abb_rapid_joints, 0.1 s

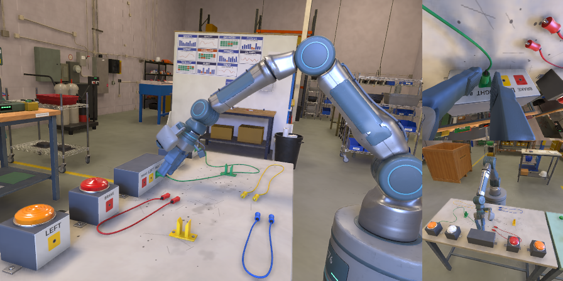R joints 16 36 91 32 27 -18, 730 -139 57, 52 10 -85, 31 90 30, 23. Torso joints 95. Base. Camera 546 781 384, 3 -98 -22, -100 -5 7
MoveAbsJ [16.0,35.8,91.5,31.5,27.1,-17.6], vmax, fine, tool0;
g_MoveTo 23.1;
Set_torso [94.6];
Set_base [0.0,0.0,0.0];

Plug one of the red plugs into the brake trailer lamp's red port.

MoveAbsJ [13.6,33.6,93.2,19.7,25.1,3.2], vmax, fine, tool0;
g_MoveTo 23.6;
Set_base [0.2,-0.1,0.0];
